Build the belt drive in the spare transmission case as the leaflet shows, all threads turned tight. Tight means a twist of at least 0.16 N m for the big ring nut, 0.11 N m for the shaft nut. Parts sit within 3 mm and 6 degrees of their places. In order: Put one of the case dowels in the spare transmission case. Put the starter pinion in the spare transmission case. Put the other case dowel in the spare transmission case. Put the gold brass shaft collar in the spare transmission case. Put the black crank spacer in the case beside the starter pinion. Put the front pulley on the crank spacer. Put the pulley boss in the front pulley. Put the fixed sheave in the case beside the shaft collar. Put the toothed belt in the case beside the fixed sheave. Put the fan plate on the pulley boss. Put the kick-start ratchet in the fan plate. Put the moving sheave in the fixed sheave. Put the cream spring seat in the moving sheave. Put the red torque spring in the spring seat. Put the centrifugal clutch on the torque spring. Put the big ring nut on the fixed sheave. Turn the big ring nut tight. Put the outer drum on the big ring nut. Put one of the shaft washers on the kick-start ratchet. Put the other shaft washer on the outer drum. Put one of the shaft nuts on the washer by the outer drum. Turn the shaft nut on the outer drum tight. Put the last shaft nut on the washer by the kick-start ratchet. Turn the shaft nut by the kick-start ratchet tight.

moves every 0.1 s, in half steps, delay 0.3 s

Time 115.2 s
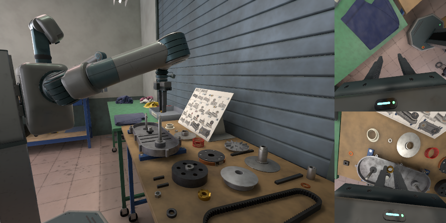C513 R491557493501600501554500416024e504482409 L370538590500600500484500401056e294506596

R497450368
R497450368
R498450370
R499462372
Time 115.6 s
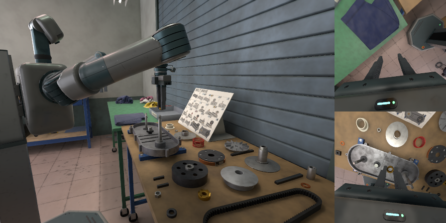C513 R490548471501600501554500416024e502481386 L370538590500600500484500401056e294506596

R498478382
R498510412
R499536449
R501544478e505510504
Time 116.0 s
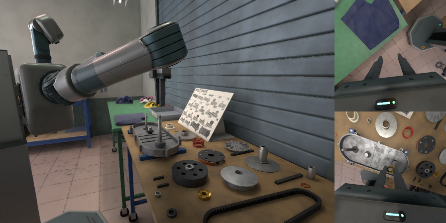C513 R490541450501600501554501416024e497486365 L370538590500600500484500401056e294506596

R500538493e507496515
R500524496e508494516
R500514496e508492521
R500508496
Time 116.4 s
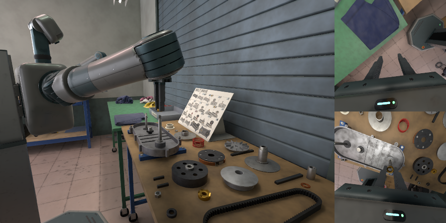C513 R489545442500600500554500416024e494493355 L370538590500600500484500401056e294506596

hold
hold
hold
R501502497
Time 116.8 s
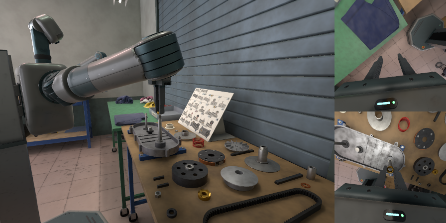C513 R489548442500600500554500416024e494494355 L370538590500600500484500401056e294506596

R501506497
R501510497
R500514496
R500514496
R500516496
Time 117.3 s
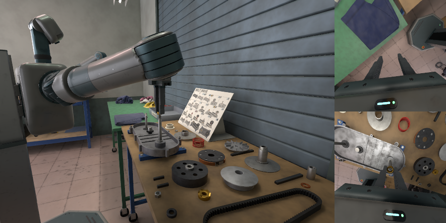C513 R489549442500600500554500416024e494494355 L370538590500600500484500401056e294506596

R501512497
R501508497
hold
hold
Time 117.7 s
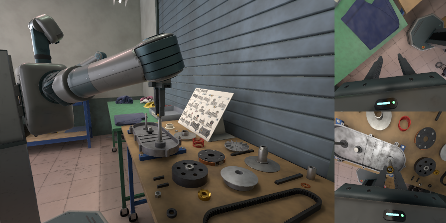C513 R489551442500600500554500416024e494495355 L370538590500600500484500401056e294506596

hold
R501514497
R501528497
R500550496
R500566496
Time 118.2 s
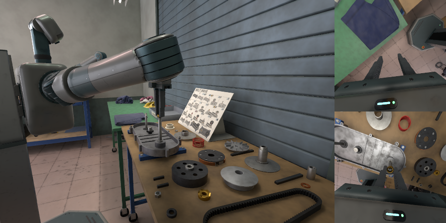C513 R489552442500600500554500416024e494496355 L370538590500600500484500401056e294506596

R501584497
R501596497e514516519
R501596497e515514524
R501588497e515512524
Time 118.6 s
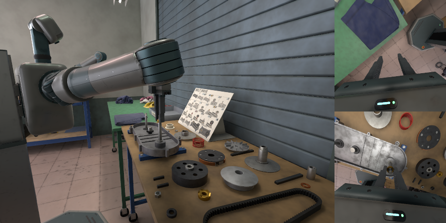C513 R489560442501600500554500416024e494498354 L370538590500600500484500401056e294506596

R501570497
R501550497
R501528497
hold
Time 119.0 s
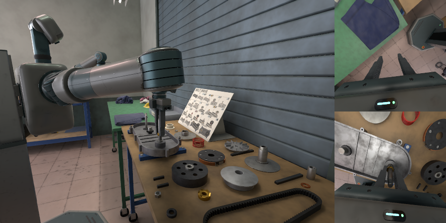C513 R489576442500600500554500416024e495503354 L370538590500600500484500401056e294506596

hold
hold
R501504497501500502510
R501504497501500502508
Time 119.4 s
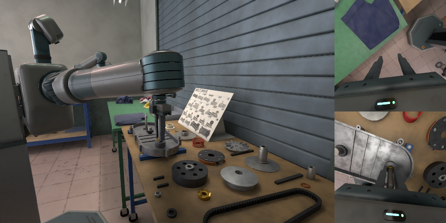C513 R489580442500600500554500416024e496504355 L370538590500600500484500401056e294506596

hold
hold
hold
hold
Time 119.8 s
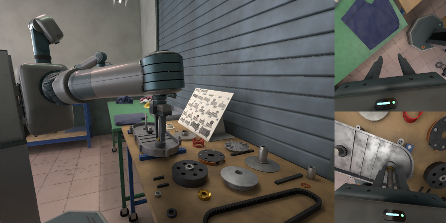C513 R490581442500600500554500416032e496505355 L370538590500600500484500401056e294506596

hold
R500474496
R500444496
R501410497
R501388497e504450526
R501376497
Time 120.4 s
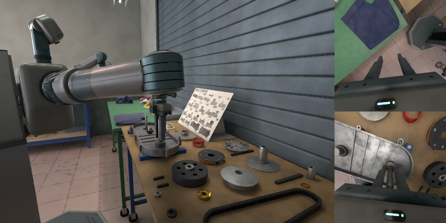C513 R489580442500600500554500416032e495505354 L370538590500600500484500401056e294506596

R500370496
R501372486
R503384470498504501500
R508430436498514501500
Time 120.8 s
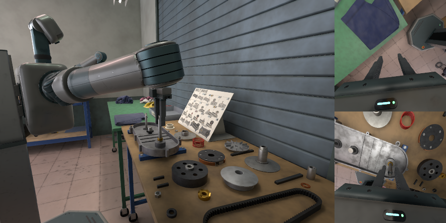C513 R490559442500600501554501416032e494499354 L370538590500600500484500401056e294506596

R512480404498524501503
R515522378500530500500
R515542371500532500500
R515550371500532500500
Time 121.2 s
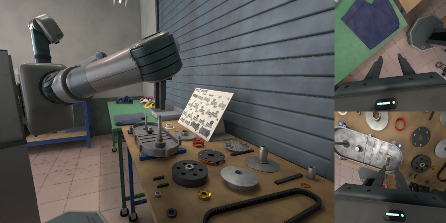C513 R490542436500600500550500413032e492495352 L370538590500600500484500401056e294506596

R514550377497532499500
R512546389497528499500
R512540404497524499500e456568459
R511536411498522501503e459550467
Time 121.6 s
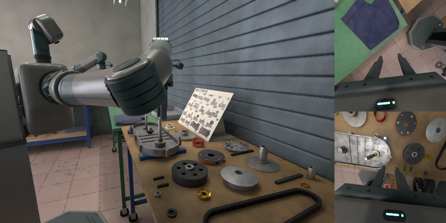C513 R493548415500600501533501406035e483511335 L370538590500600500484500401056e294506596

R513538403500524500500e444540459
R514544388498526501500e423522444
R515548378499530498500e412512441
R514550374499530498500e405494441
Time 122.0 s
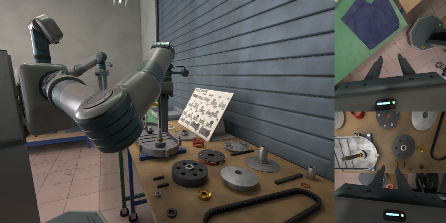C513 R495555398500600501519501402038e472526325 L370538590500600500484500401056e294506596

R516550373499532498500e401476441
R516550373497530499503e405456448
R516550373497530499500e409442455
R514550374499530498500e417432464
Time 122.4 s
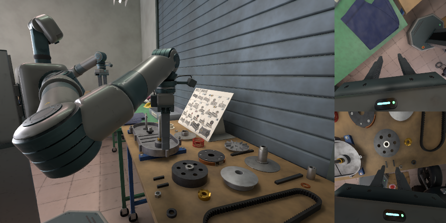C513 R497563378500600501502501400038e454531313 L370538590500600500484500401056e294506596

R515558383499530498500e429448473
R513566398499526498500e450474484
R509570431e474494492
R505570462499508498500e489506497
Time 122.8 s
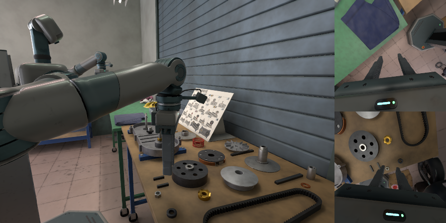C513 R500572357499600501483500401041e436523304 L370538590500600500484500401056e294506596

R502554485
R501538495
R501526497
R499516498
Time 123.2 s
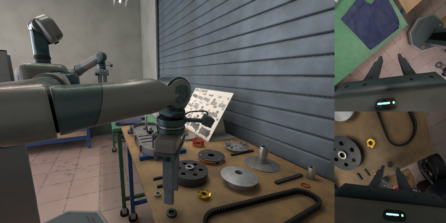C513 R501583346500600500474500403041e428521302 L370538590500600500484500401056e294506596

R499510498
hold
hold
hold
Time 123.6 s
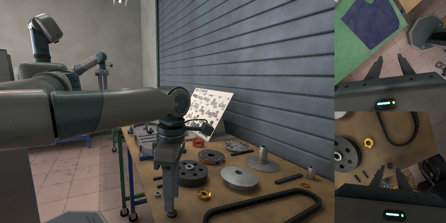C513 R501587346500600500474500403041e427521302 L370538590500600500484500401056e294506596

hold
hold
R501504497
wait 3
R501522497
R502540499
R501546497e514508503
R502538499
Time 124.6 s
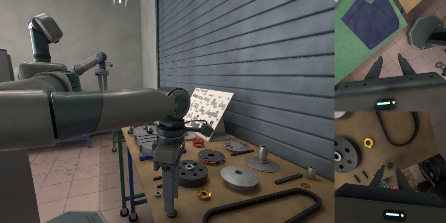C513 R501587346500600500474500403041e427521302 L370538590500600500484500401056e294506596

R499526498
R502516499
R501510497
hold
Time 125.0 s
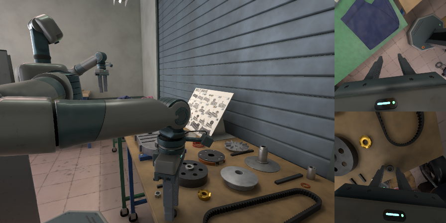C513 R501594346500600500474500403041e427523302 L370538590500600500484500401056e294506596

hold
R499504498501500502460
R499502498501500502460
R499502498500500500460
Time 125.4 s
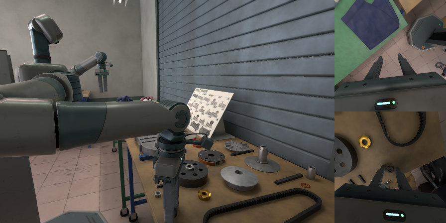C513 R501596346500600500474500403041e427523302 L370538590500600500484500401056e294506596

R501502497
hold
hold
R501474497
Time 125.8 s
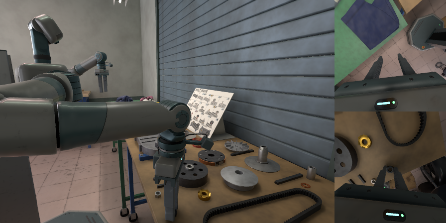C513 R501596346500600500474500403026e428523302 L370538590500600500484500401056e294506596

R500444500e514490503
R493414516e519486505
R488402538e530484507
R480416571e548486513
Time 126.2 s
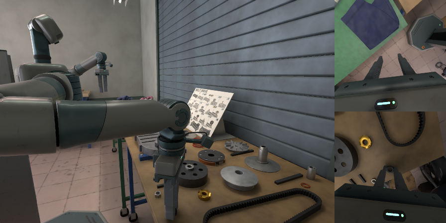C513 R501595346500600500474500403026e428522302 L370538590500600500484500401056e294506596

R473440601e565488519
R468460620e581490525
R467468626e591488531
R466472629e604488540
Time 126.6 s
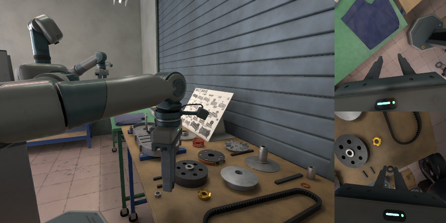C513 R499578355501600500474500403026e429520302 L370538590500600500484500401056e294506596

R464474630e615488549
R464474630e626486561
R464472630e632486574
R464472630e638486587
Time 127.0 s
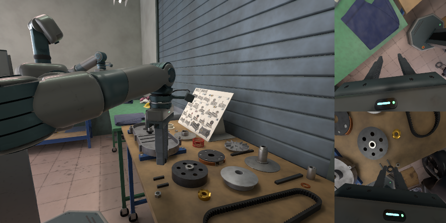C513 R494572374501600499474499403026e441519306 L370538590500600500484500401056e294506596

R464472630
R466472629
R466472629
R467472630
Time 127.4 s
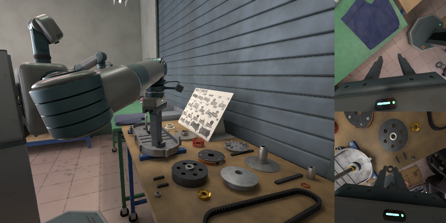C513 R488567400501600499474499403026e460517316 L370538590500600500484500401056e294506596

R467472630
R469472629
R469472629e601468673
R469472629
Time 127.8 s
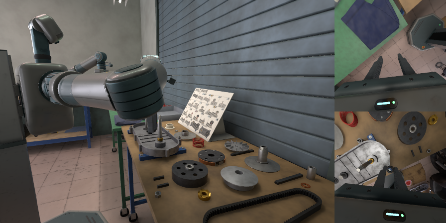C513 R482561422501600499474499403026e482514334 L370538590500600500484500401056e294506596

R469470629
R471470628
R472470630
R472472630e531466673
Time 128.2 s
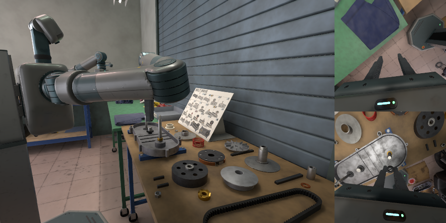C513 R477557442500600499474499403026e499509360 L370538590500600500484500401056e294506596

R472472630
R472472630
R473472629
R474472631
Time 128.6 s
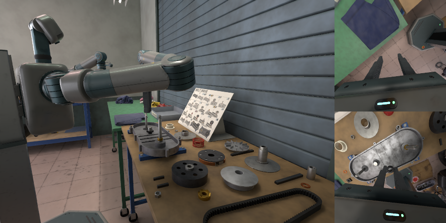C513 R472551468500600499474499403026e507504388 L370538590500600500484500401056e294506596

R475478628
R477508615e480498632
R480542594e481514608
R488568557
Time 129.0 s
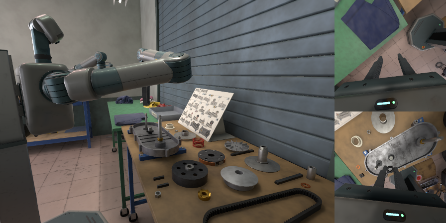C513 R467546491500600499474499403026e508498414 L370538590500600500484500401056e294506596

R495574526
R500560504
R501542497
R500524496
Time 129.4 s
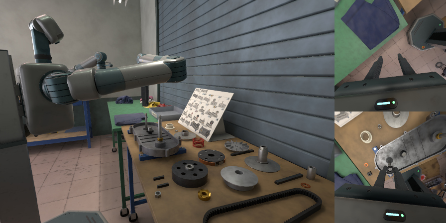C513 R464553507500600499474499403026e505499431 L370538590500600500484500401056e294506596

R500516496
hold
hold
hold
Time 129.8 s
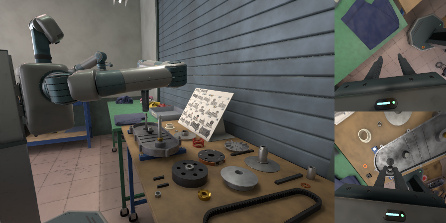C513 R464559507500600500474500403026e506504431 L370538590500600500484500401056e294506596

hold
hold
hold
R498498497
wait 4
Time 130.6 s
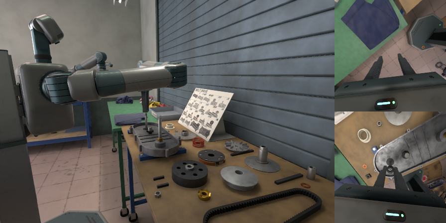C513 R464561507500600500474500403026e506505431 L370538590500600500484500401056e294506596

R501506497
R501510497
R501514497
R500514496
R498516497
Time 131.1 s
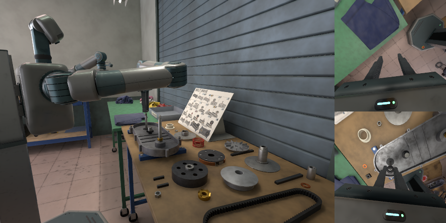C513 R464561507500600500474500403026e506505431 L370538590500600500484500401056e294506596

R498514497
hold
R501504497
hold
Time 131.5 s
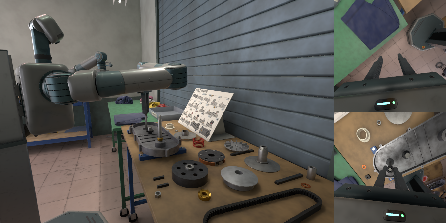C513 R464563507500600500474500403026e506506431 L370538590500600500484500401056e294506596

hold
R501510497
R500524496
R500538496
R498546497
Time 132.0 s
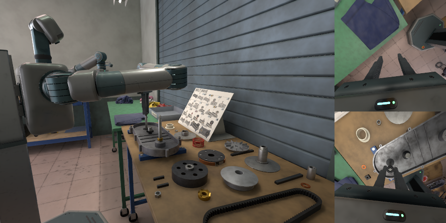C513 R464564507500600500474500403026e506507431 L370538590500600500484500401056e294506596

R499560498
R499572498
R501578497
R500574496
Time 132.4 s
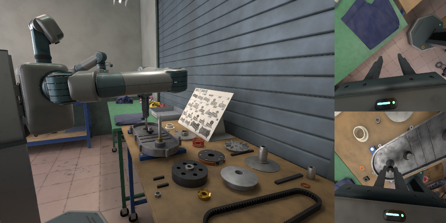C513 R464569507500600500474500403026e506510431 L370538590500600500484500401056e294506596

R500558496
R498540497
R499522498
hold
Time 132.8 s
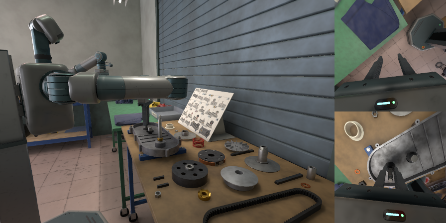C513 R464583507500600500474500403026e507518431 L370538590500600500484500401056e294506596

hold
R501502497501500502510
R501502497501500502508
hold
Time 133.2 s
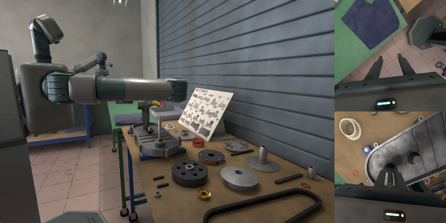C513 R464587507500600500474500403026e506521431 L370538590500600500484500401056e294506596

hold
R498500497
hold
hold
hold
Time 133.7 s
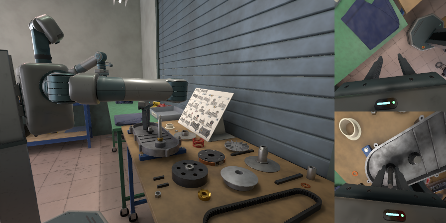C513 R464587507500600500474500403034e507521431 L370538590500600500484500401056e294506596

R501474497e495480522
R501444497
R501406497
R500384496
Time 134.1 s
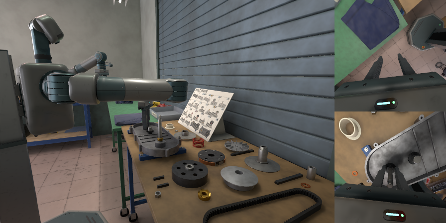C513 R464587507500600500474500403034e507521431 L370538590500600500484500401056e294506596

R500372496
R504372491500500500506
R523396465
R548428436500500500507
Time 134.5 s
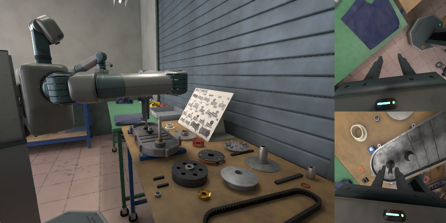C513 R464574507500600500474500403034e507513431 L370538590500600500484500401056e294506596

R566468408e513488414
R576494395500500500507
R580508390
R580514390497500499507
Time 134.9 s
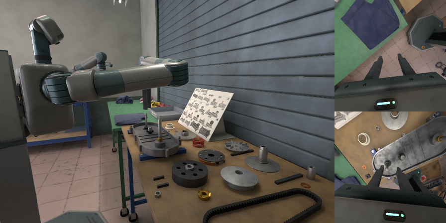C513 R469554501500600500474500403047e507503425 L370538590500600500484500401056e294506596

R580516390
R580516390499500498507
R582516389
R582516389500500500507e482518398
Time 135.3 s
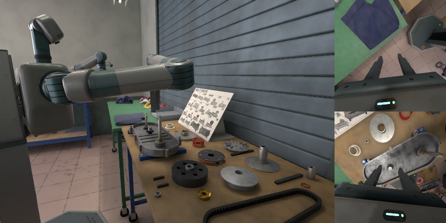C513 R483555483500600500474500403061e509505403 L370538590500600500484500401056e294506596

R582514389e478510406
R582514389500500500507
R582514389
R582516389499500498507
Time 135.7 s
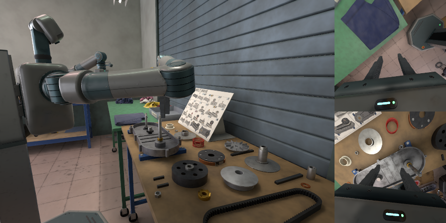C513 R497558464500600501474500403075e506509381 L370538590500600500484500401056e294506596

R582516389
R580516390499500498507
R580516390
R580516390500502500507
